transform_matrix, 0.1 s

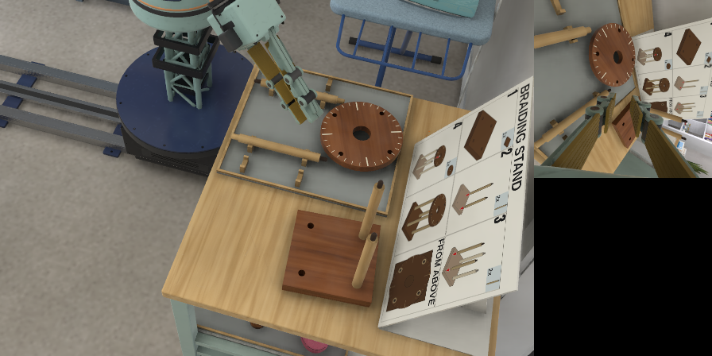R 524 477 135, 31 69 -66, 35 56 75, 32. Camera 1318 610 1092, -54 -14 -83, -29 96 3
matrix: -0.885 0.350 0.307 0.524 0.460 0.562 0.687 0.477 0.068 0.749 -0.659 0.135; gripper: 0.032

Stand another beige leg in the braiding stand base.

matrix: -0.825 0.497 0.268 0.508 0.540 0.553 0.635 0.467 0.168 0.669 -0.724 0.134
